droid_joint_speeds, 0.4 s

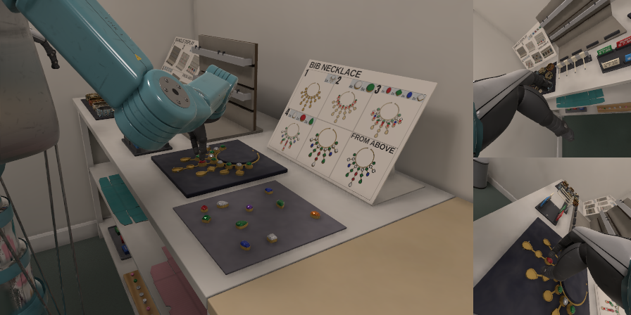R joints 10 42 -17 98 67 -63 -44, 414 -277 61, 0 0 -100, 56 83 0, 13, tips 15 27 125, 15 66 125, 7 44 74. L joints 8 39 -1 143 32 -100 32, 372 283 239, 0 0 -100, -100 0 0, 96, tips 15 12 123, 21 -106 124, 4 -106 125. Torso joints 400. Base. Camera -297 -807 418, 80 47 -39, 51 -86 0

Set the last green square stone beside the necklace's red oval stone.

[-1.04, 0.23, 0.71, 0.55, -0.17, 0.39, 0.53, 0.86, 0.000, 0.000, 0.000, 0.000, 0.000, 0.000, 0.000, 0.000, 0.000, 0.01, 0.00, 0.00, 0.01, 0.01, -0.01, 0.00, 0.00, 0.000, 0.000, 0.000, 0.000, 0.000, 0.000, 0.000, 0.000, 0.000, -0.003, 0.000, 0.000, 0.000]
